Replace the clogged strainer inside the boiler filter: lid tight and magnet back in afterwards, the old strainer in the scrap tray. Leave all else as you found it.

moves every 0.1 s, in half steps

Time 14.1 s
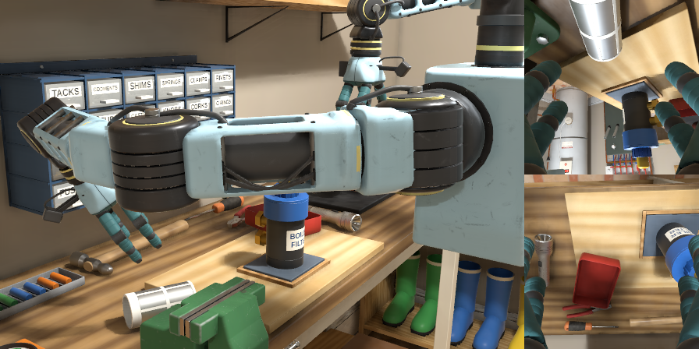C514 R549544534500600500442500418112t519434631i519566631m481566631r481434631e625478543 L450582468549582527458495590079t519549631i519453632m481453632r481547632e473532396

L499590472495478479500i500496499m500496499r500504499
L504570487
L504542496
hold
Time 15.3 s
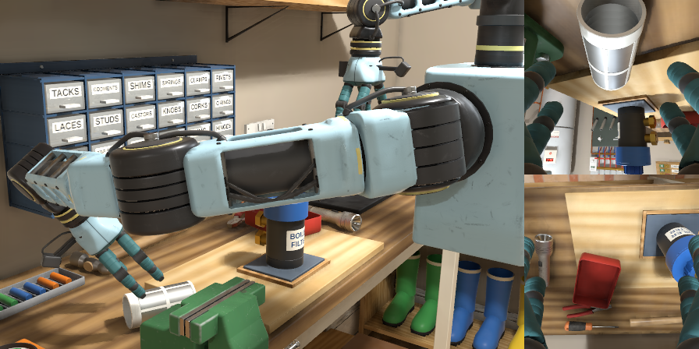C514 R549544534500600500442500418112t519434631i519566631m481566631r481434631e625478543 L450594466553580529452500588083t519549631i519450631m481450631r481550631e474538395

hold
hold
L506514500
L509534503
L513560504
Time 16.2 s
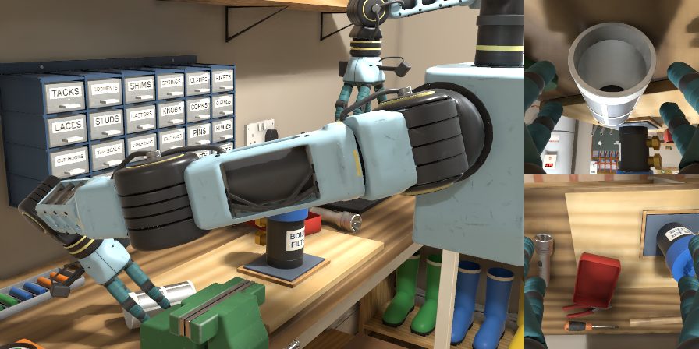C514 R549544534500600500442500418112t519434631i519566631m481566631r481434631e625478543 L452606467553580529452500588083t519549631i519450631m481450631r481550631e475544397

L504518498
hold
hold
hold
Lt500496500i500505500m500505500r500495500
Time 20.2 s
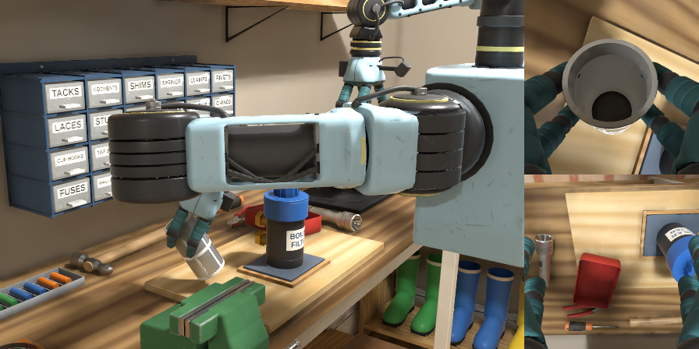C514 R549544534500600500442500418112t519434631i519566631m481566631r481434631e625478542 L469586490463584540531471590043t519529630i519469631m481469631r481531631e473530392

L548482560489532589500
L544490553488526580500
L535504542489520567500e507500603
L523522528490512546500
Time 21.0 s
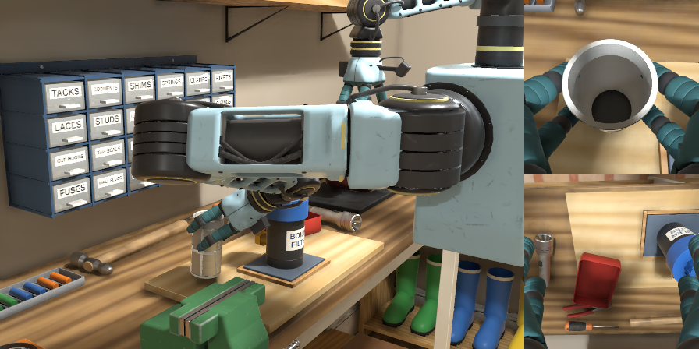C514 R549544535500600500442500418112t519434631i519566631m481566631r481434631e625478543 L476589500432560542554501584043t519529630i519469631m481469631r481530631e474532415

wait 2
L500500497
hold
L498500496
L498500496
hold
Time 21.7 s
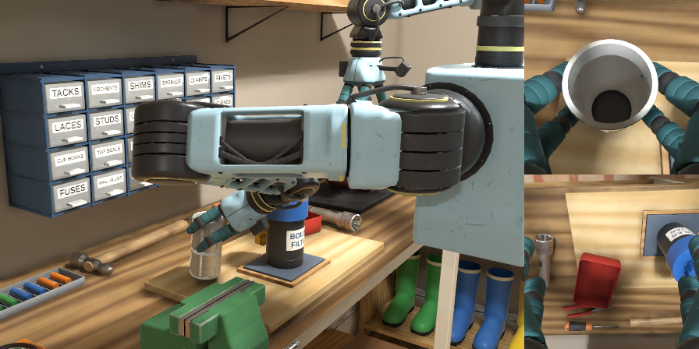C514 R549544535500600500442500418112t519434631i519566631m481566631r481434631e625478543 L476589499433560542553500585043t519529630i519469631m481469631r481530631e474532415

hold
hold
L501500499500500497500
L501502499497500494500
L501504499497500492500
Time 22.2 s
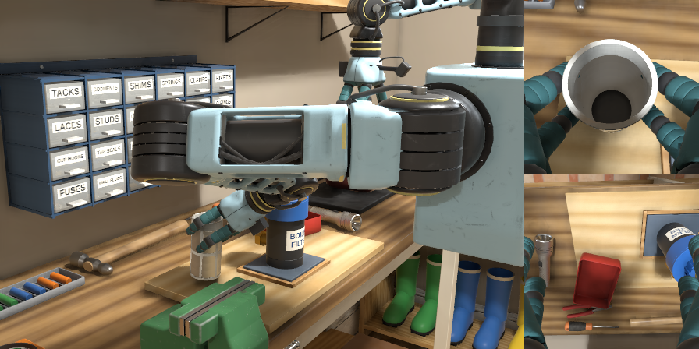C514 R549544535500600500442500418112t519434631i519566631m481566631r481434631e625478543 L476590499434562542553500585043t519529630i519469631m481469631r481530631e474532415

L501506499496500490500
L500508497496500490500
L500510497
L500510497
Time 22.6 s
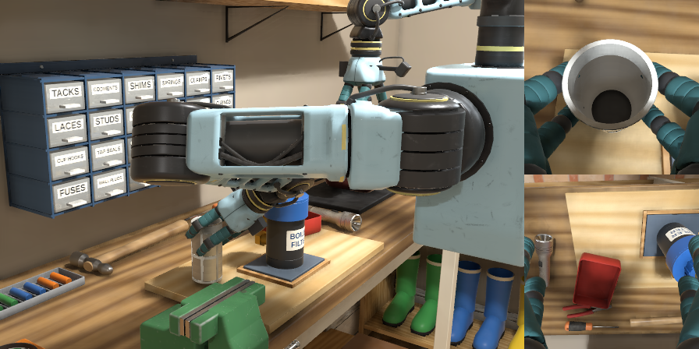C514 R549544535500600500442500418112t519434631i519566631m481566631r481434631e625478543 L476591499436566540553500585043t519529630i519469631m481469631r481530631e474532414

L501510499
L501508499
L501508499
L501508499
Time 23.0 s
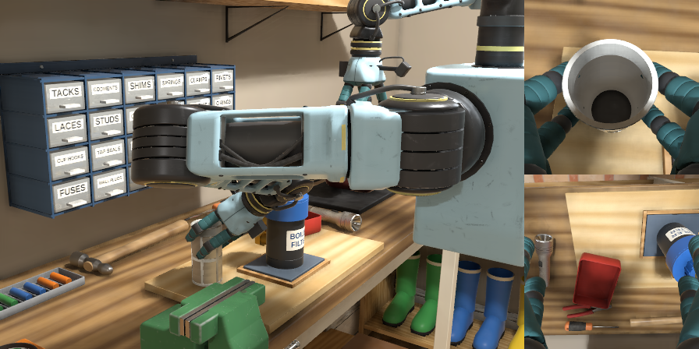C514 R549544535500600500442500418112t519434631i519566631m481566631r481434631e625478543 L475593499437566540553500585043t519529630i519469631m481469631r481530631e474533414

L501510499
L501498499
hold
L500498497
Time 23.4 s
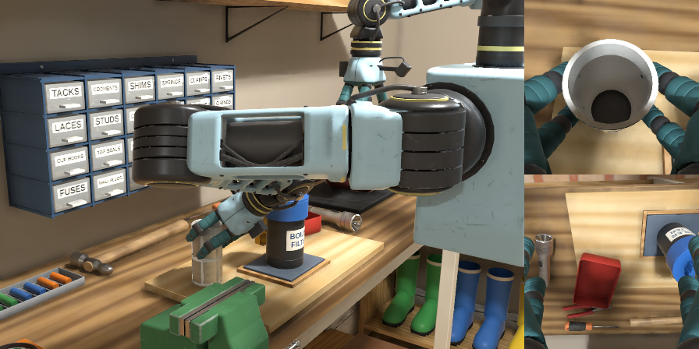C514 R549544535500600500442500418112t519434631i519566631m481566631r481434631e625478543 L476593499437566540553500585043t519529630i519469631m481469631r481530631e474533415

hold
hold
hold
R506498514 L501498499t500493499i500512498m500512498r500489498
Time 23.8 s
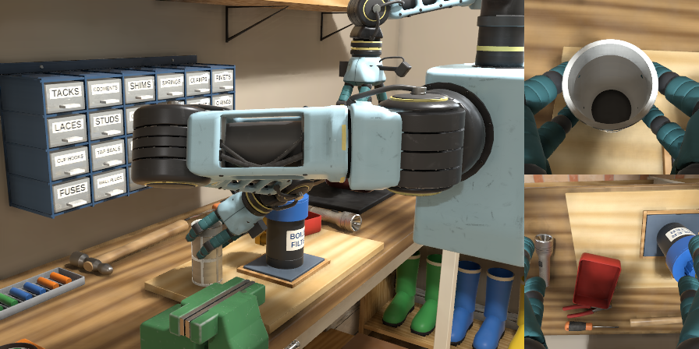C514 R549544535500600500442500418112t519434631i519566631m481566631r481434631e625478543 L476593499437566540553500585043t519529630i519469631m481469631r481530631e474533414

R509500534 L501494499t500501500i500501500m500501500r500501500
R516500562 L503476497499500499500t500502500i500498500m500498500r500502500
R522500582 L503450497497500497500t500504500i500496500m500496500r500504500
R522498582 L507412498494500492500t500510500i500490500m500489500r500510500
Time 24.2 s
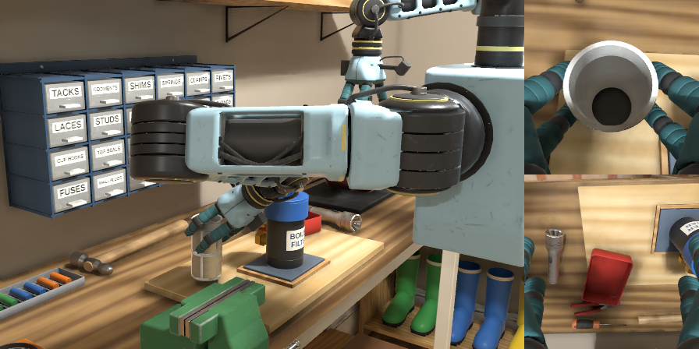C514 R551544543500600499442499418112t519434631i519566631m481566631r481434631e628481545 L476590499437567540553500584048t519532630i519467631m481467631r481533631e474531414

R519498565 L510380498490500482500t500521500i500480500m500480500r500518500
R512498539 L518356504482500472500t500516500i500485500m500485500r500515500
L527346512476500461500m500491500
L543354522471500453500t500502500m500498500
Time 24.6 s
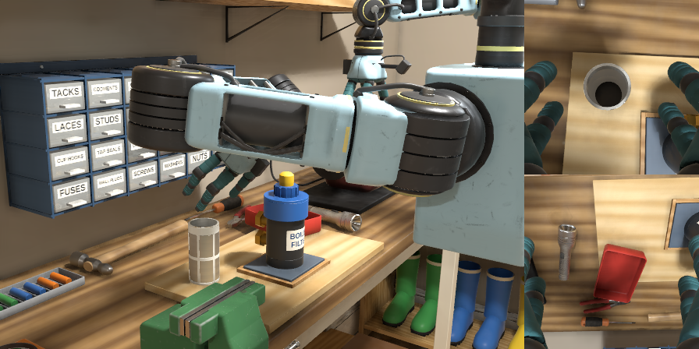C514 R554544551500600499442499418112t519434631i519566631m481566631r481434631e630484546 L479566500449580532553500585083t519550631i519451631m481450631r481549631e474521413

L562372534468502447500
R501500499 L587406545467502444500
L610438552467502444500
L625468558468502447500
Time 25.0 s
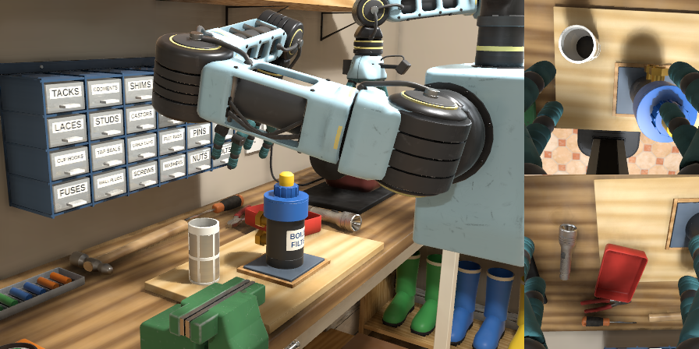C514 R554544552500600500442500418112t519434631i519566631m481566631r481434631e630483546 L493552507475596515553500585083t519550631i519450631m481450631r481550631e479513426

L627488558470500450500
L612498548475500460500
L584500533482500469500
L550500517490500482500
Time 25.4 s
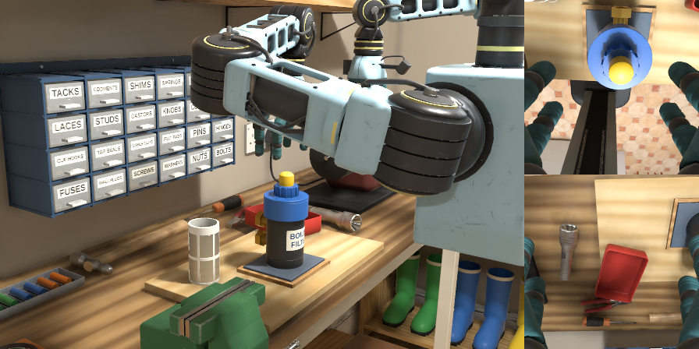C514 R554544552500600500442500418112t519434631i519566631m481566631r481434631e630483546 L509552514495600502553501585083t519550631i519450631m481450631r481550631e488513442

L524500506
hold
hold
hold
hold
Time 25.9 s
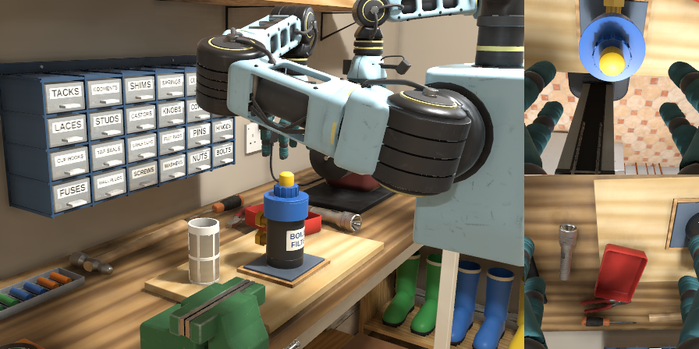C514 R554544552500600500442500418112t519434631i519566631m481566631r481434631e630483546 L512552515500600500553500585083t519550631i519450631m481450631r481550631e489514444

hold
hold
R501496493
hold
hold
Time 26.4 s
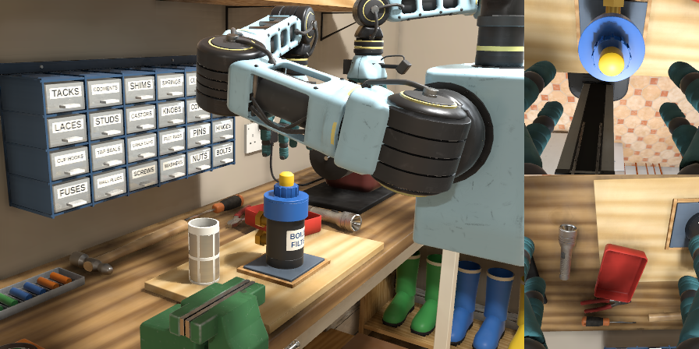C514 R554544551500600500442500418112t519434631i519566631m481566631r481434631e630483546 L512552515499600500553500585083t519550631i519450631m481450631r481550631e489514444

hold
hold
L507512493t500487500i500512500m500511500r500487500
L515526487
L519552485500500497500t500488500i500512500m500511500r500488500
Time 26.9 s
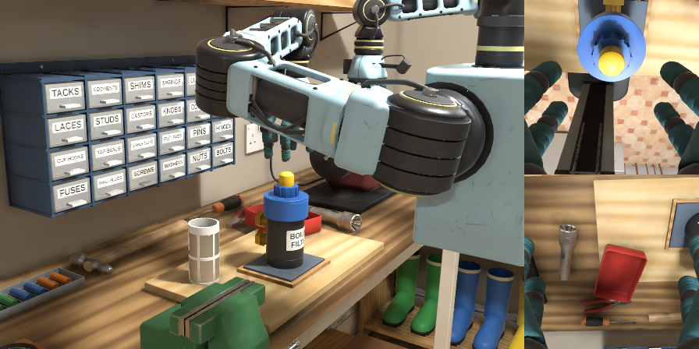C514 R554544551500600500442500418112t519434631i519566631m481566631r481434631e630483546 L513553515499600500554500584067t519541631i519458631m481457631r481542631e489514444

L519568485t500488500i500512500m500511500r500488500
L512568490t500490500i500512500m500512500r500489500
L507556493t500495500i500505500m500510500r500495500
L504536496t500497500i500505500m500505500r500495500
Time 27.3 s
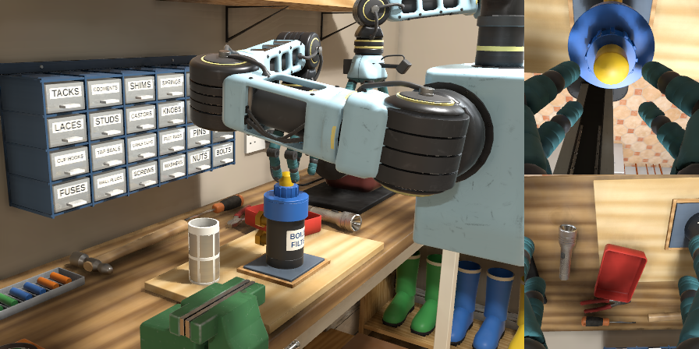C514 R554544551500600500442500418112t519434631i519566631m481566631r481434631e630483546 L515564514501600500553500585044t519530631i519469631m481469631r481531631e487520443

L501518496t500498500i500503500m500503500
Lt500493499i500510498m500508498r500490498
Lt500498500i500504499m500505499r500496499
Lt500501500i500499500m500501500r500501500
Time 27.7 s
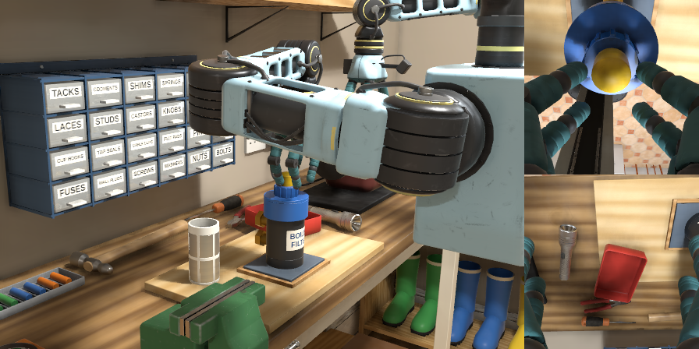C514 R554544551500600500442500418112t519434631i519566631m481566631r481434631e630483546 L516566513501600500553500585033t519525631i519476630m481475630r481524630e487521443

Li500497501m500497501r500503501
Lr500503501
Lm500498500
L503498497
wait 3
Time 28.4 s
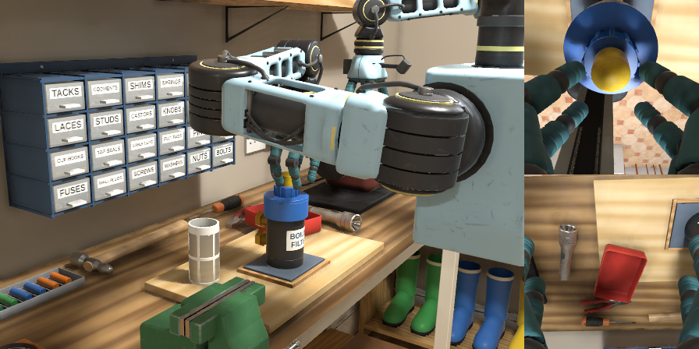C514 R554544551500600500442500418112t519434631i519566631m481566631r481434631e630483546 L516566513501600500553500585039t519528631i519472631m481472631r481528631e487521443

L500498497t500495500i500506500m500506500r500494500
Lt500488500i500512500m500512500r500488500
L498498496i500512500m500512500r500488500
Lt500491500i500508500
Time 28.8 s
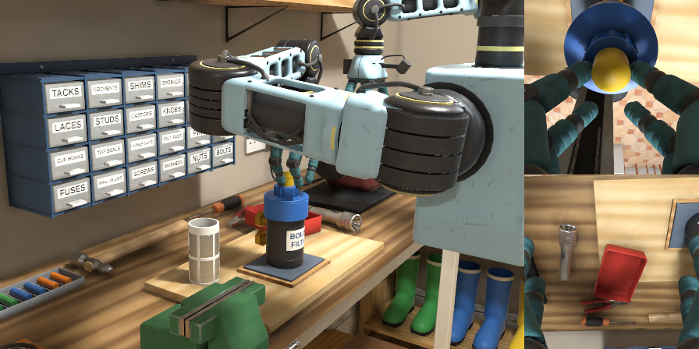C514 R554544551500600500442500418112t519434631i519566631m481566631r481434631e630483546 L516566513501600500553500585024t519520631i519480632m481482631r481518631e487521443

Lt500499499i500506498m500503498r500496498
Lt500494497i500513495m500508496r500491496
Lt500489495i500520491m500514493r500486493
Li500518492
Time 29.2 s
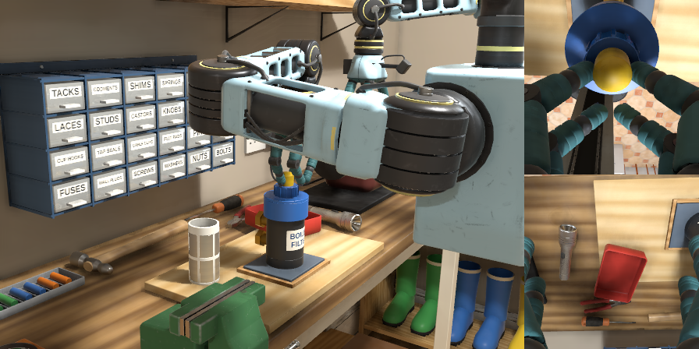C514 R554544551500600500442500418112t519434631i519566631m481566631r481434631e630483546 L516566513501600500553500585022t519520631i519481631m481489628r481510628e487521443

Lt500486495i500520492m500511496r500489496
Lr500494498
Lm500506498
Lr500494497
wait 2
L500476497
L500452497
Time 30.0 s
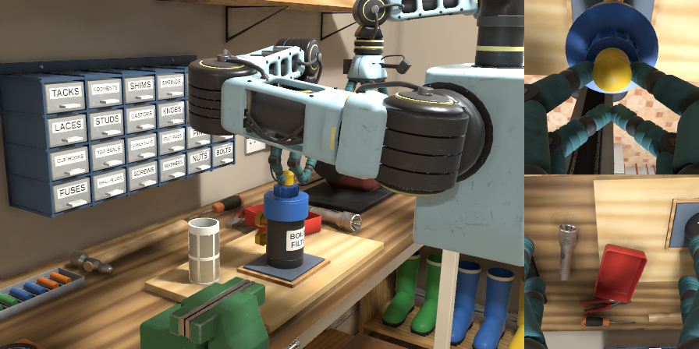C514 R554544551500600500442500418112t519434631i519566631m481566631r481434631e630483546 L515565513501600500553500585022t519519630i519481631m481494627r481506627e487520443

L500412497
L501378496e521426504
L504352496e533398501
L503342494e544386498
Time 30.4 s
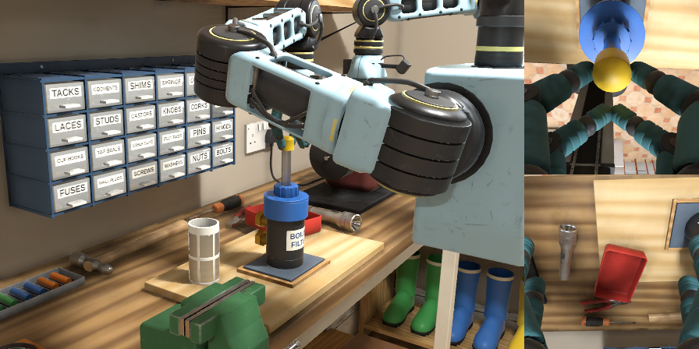C514 R554544551500600500442500418112t519434631i519566631m481566631r481434631e630483546 L515546513501600500553500585022t519519630i519481631m481494627r481506627e489510443

L501352493e548392493
L494374486e544406486
L475412468e519430466
L451450445501500501500e486460442
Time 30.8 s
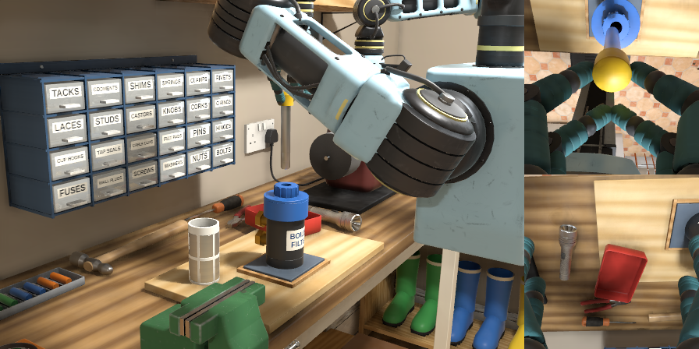C514 R554544551500600500442500418112t519434631i519566631m481566631r481434631e630483546 L513527511501600500554500584022t519519630i519481631m481494627r481506627e496494440

L424478417
L404496395
L394504382e445500381
L391508377e453504375
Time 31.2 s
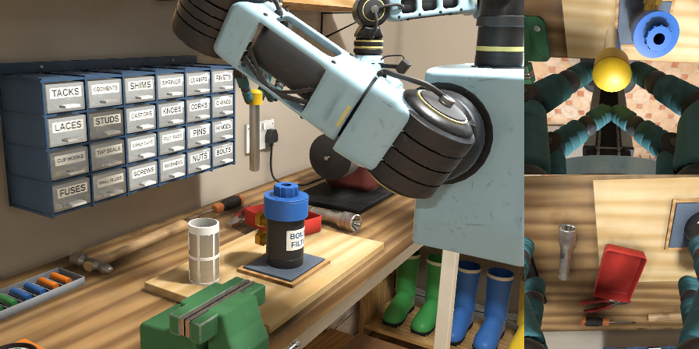C514 R553544551500600500442500418112t519434631i519566631m481566631r481434631e630483546 L498526495500600501553499585022t519519630i519481631m481494627r481506627e487493425

L391508374e460512376
L391508374e466526382
L388510374e473532389
L387510375e483532393
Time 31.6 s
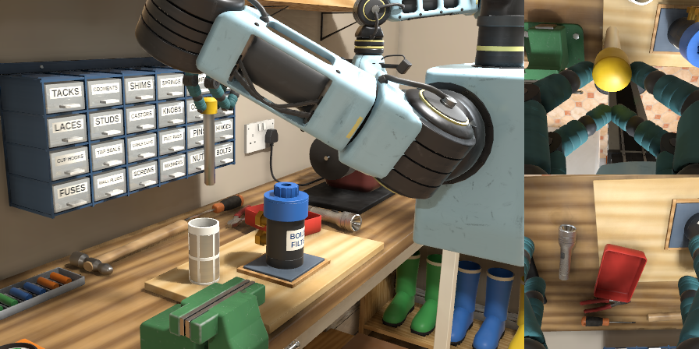C514 R554544551500600500442499418112t519434631i519566631m481566631r481434631e630483546 L482527478501600501554499584022t519519630i519481631m481494627r481506627e481496405

L387510375e496522397
L389510375e502522405
L392508378e505524416
L400508385e505528431
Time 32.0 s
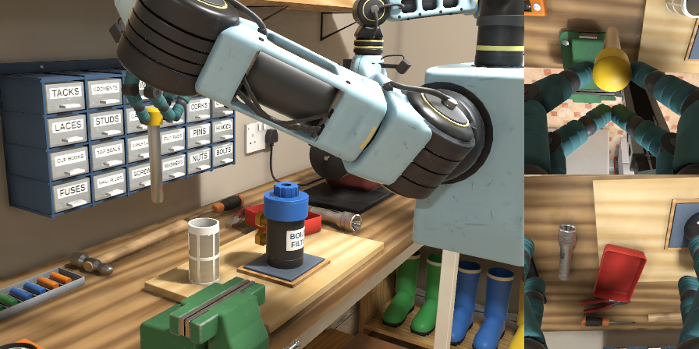C514 R553544551500600500442500418112t519434631i519566631m481566631r481434631e630483546 L463529459501600501554499584022t519519630i519481631m481494627r481506627e480500388

L417506407
L437506429
L464502457
hold
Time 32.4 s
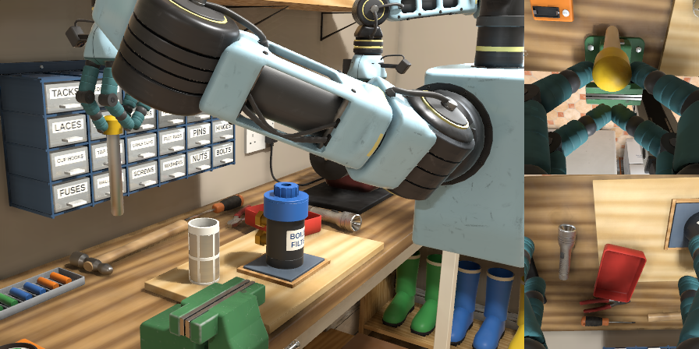C514 R553544551500600500442500418112t519434631i519566631m481566631r481434631e630483546 L452530446501600501554499584022t519519630i519481631m481494627r481506627e481503381

hold
L501498499
hold
hold
hold
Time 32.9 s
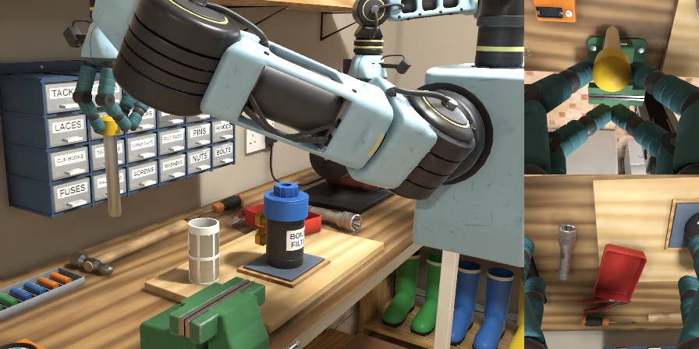C514 R553544551500600500442500418112t519434631i519566631m481566631r481434631e630483546 L451530445500600500553500584022t519519630i519481631m481494627r481506627e481504381

hold
L504498501
hold
hold
hold
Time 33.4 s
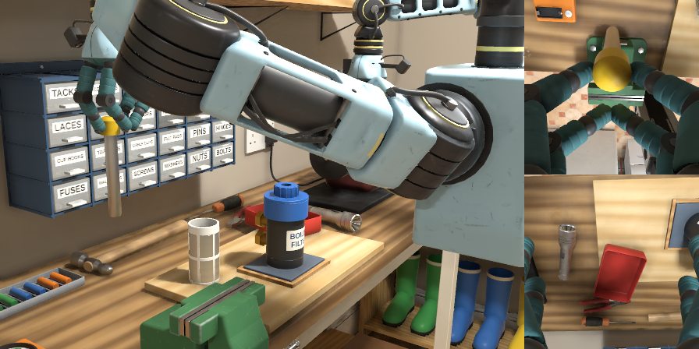C514 R553544551500600500442500418112t519434631i519566631m481566631r481434631e630483546 L451530446500600500554500584022t519519630i519481631m481494627r481506627e481504381

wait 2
R506498500501502501500
R510494504501504501500
R516490507501506501500
R521486509502508504500
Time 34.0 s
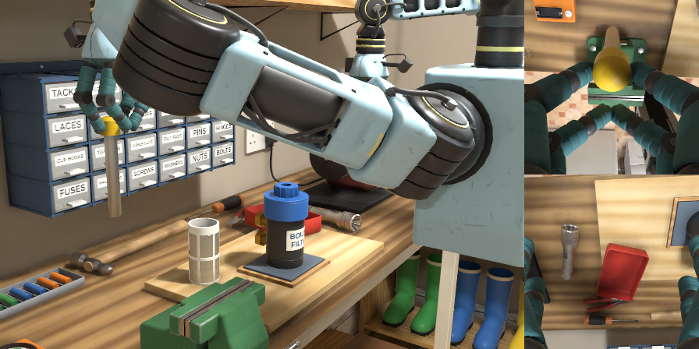C514 R555543552499600500440500420112t519434631i519566631m481566631r481434631e631484546 L451530446500600500554500584022t519519630i519481631m481494627r481506627e481504381

R527484512502512504500
R533482515503514506500e535508489
R539478515502518507500e541510486
R543476516502520507500e548514485
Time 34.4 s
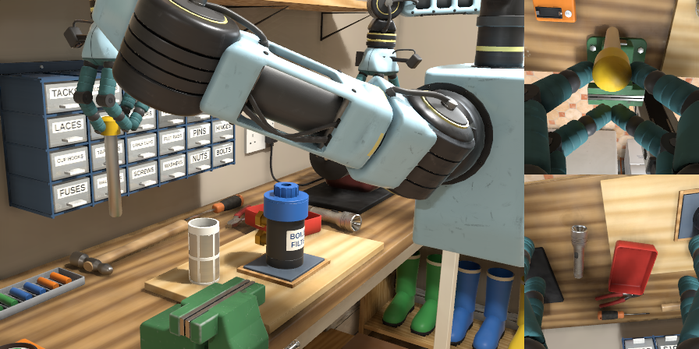C514 R560540554496600501434498425112t519434631i519566631m481566631r481434631e637486545 L451530446500600500553500584022t519519630i519481631m481494627r481506627e481504381

R547476514500520508500e553520485
R550478512499522510500e556528484 L503496500500500503500
R551480507497522511500e558534486
R551482504496522513500
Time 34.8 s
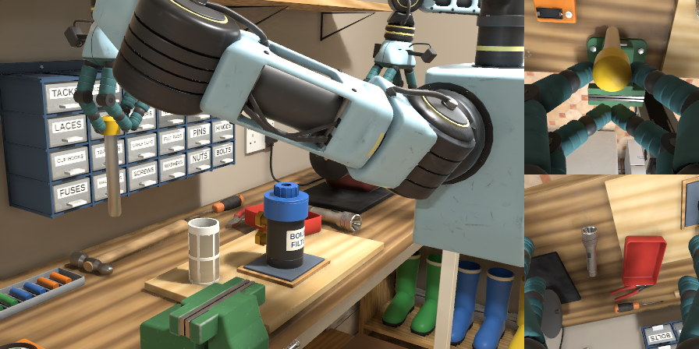C514 R567536556489599501426493434112t519434631i519566631m481566631r481434631e647491542 L451530446500600500554500584022t519519630i519481631m481494627r481506627e481504381

R550484500495520514500e555550489 L503498497
R547488495492518514500e552558492
R541492489490516516500e547568497
R535494484490512516500e540572502
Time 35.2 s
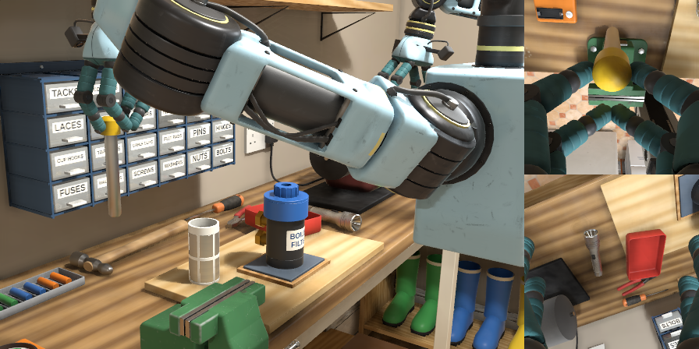C514 R573535556481598499421484441112t519434631i519566631m481566631r481434631e656500540 L451530446500600500553500584022t519519630i519481631m481494627r481506627e481504381

R528496480490510516500e531576508
R522498474492506514500e520578514
R513498469493502513500e506578522
R506498464495498511500e498578528
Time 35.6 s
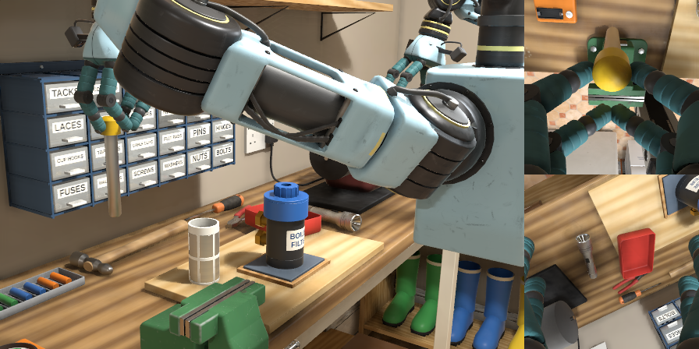C514 R577534551471596495420473446112t519434631i519566631m481566631r481434631e661512541 L451530446500600500553500584022t519519630i519481631m481494627r481506627e481504381

R500496462496494510500e484570534
R496494458500490508500e474562539
R493492458504488507500e467552540
R493490458510488504500e461536541
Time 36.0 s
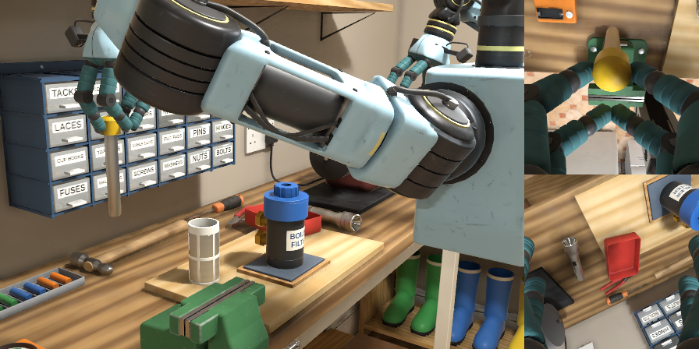C514 R576533545466594494425469442112t519434631i519566631m481566631r481434631e659523546 L451530446499600500554500584022t519519630i519481631m481494627r481506627e481504381

R493488458513488501500e457524542
R493484461518488498500e456510541
R496484463524490498500e454500536 Le499502501
R499482469528492496500e458486532
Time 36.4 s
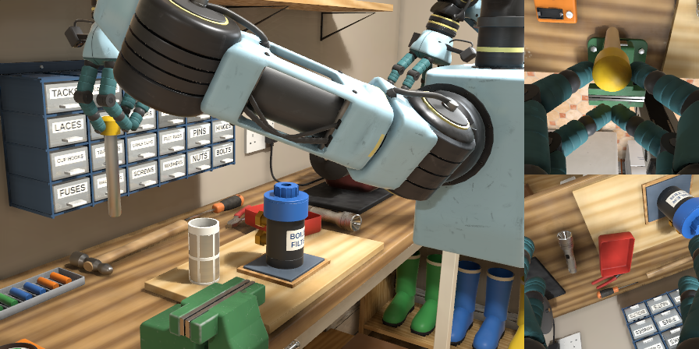C514 R574531539467594502428477434112t519434631i519566631m481566631r481434631e652526553 L451530446499600500554500584022t519519630i519481631m481494627r481506627e481504381

R504480473531494496500e462474528
R497474480532494492500e455458527
R463466495531488485500e434424528
R420466509522480477500e400402532
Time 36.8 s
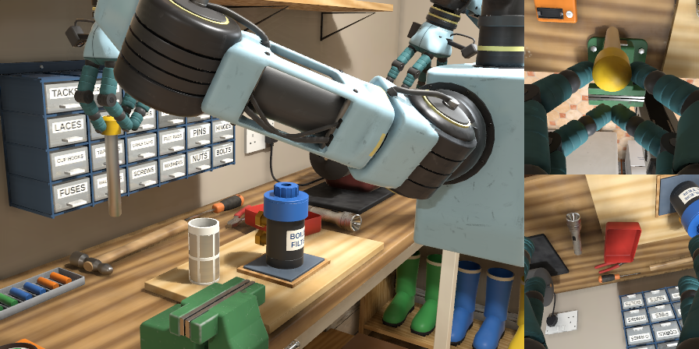C514 R572527537472594517431493428112t519434631i519566631m481566631r481434631e644520557 L451530445499600500553500584022t519519630i519481631m481494627r481506627e481504381

R381474511514472474500e375402530
R360492502506466473500e354422526
R353510487501464476500e343446519
R355526472498462479500e340470511
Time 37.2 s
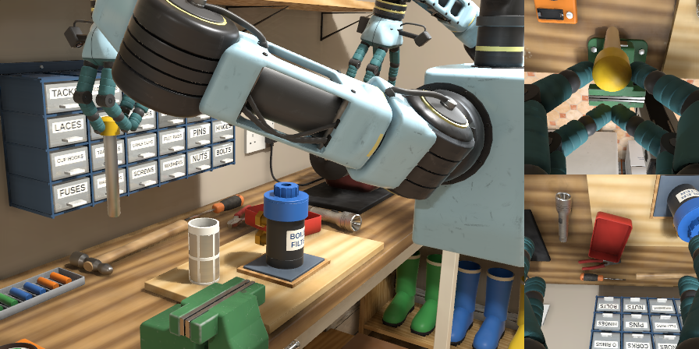C514 R553525539484597517443505418112t519434631i519566631m481566631r481434631e622505562 L451530446499600500554500584022t519519630i519481631m481494627r481506627e481504381

R360540461495464482500e343492502 L504496498501500499500
R370552451493466485500e348512494
R383560443490468488500e362526488
R395562439488470489500e376534482
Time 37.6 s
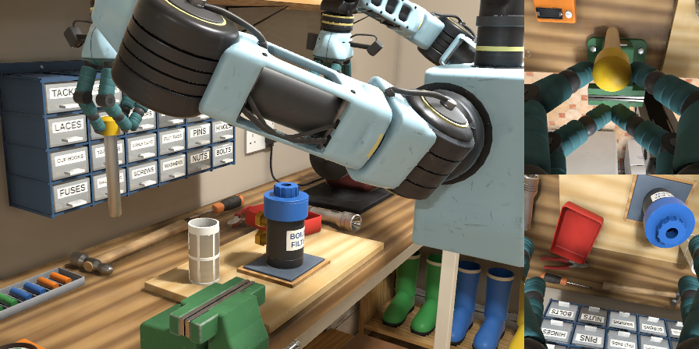C514 R529533531493599511462507408112t519434631i519566631m481566631r481434631e597505562 L451530446500600500553500584022t519519630i519481631m481494627r481506627e481504381

R409562439487472490500e389538477
R425560440487476490500e405540475
R438554444488480492500e419540475
R452548449489482495500e436538478
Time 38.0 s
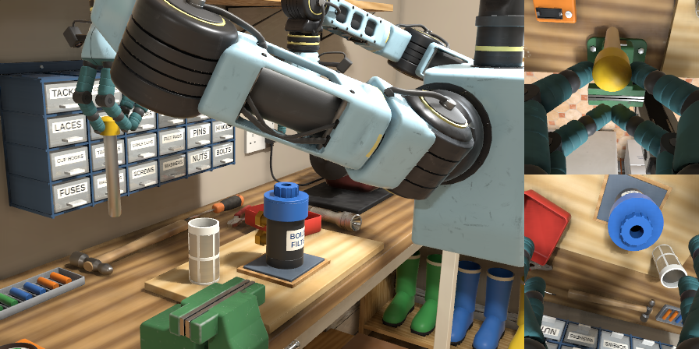C514 R516542521499600504475504403112t519434631i519566631m481566631r481434631e581510558 L451530445500600500554500584022t519519630i519481631m481494627r481506627e481504381

R464540457491486497500e451532481
R475530468493490499500e466528487
R485520478496494499500
hold
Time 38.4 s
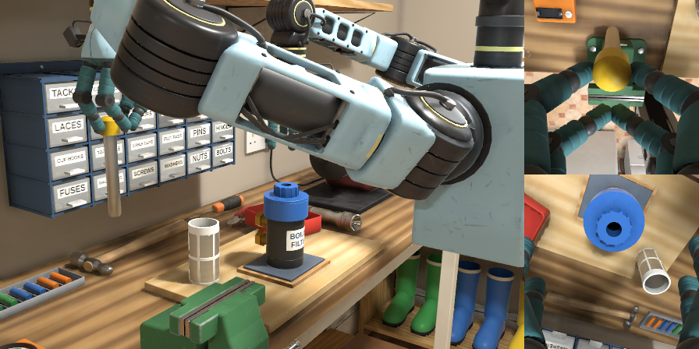C514 R512547516500600501480501402112t519434631i519566631m481566631r481434631e574514555 L451530445500600501554499584022t519519630i519481631m481494627r481506627e481504381

R500504494497498500500
hold
hold
hold
hold
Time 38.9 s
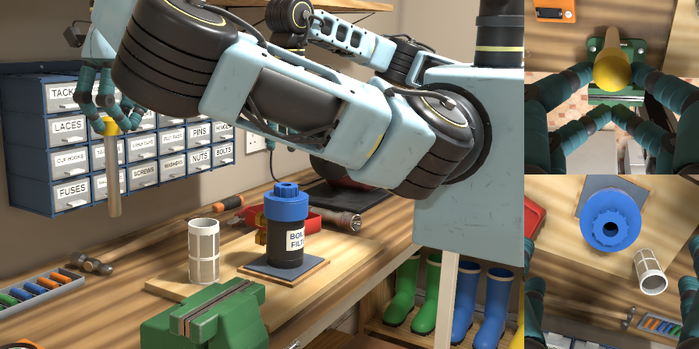C514 R511548516500600500481500402112t519434631i519566631m481566631r481434631e573515555 L451530445500600501554499584022t519519630i519481631m481494627r481506627e481504381

hold
R506500503
hold
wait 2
R504498501
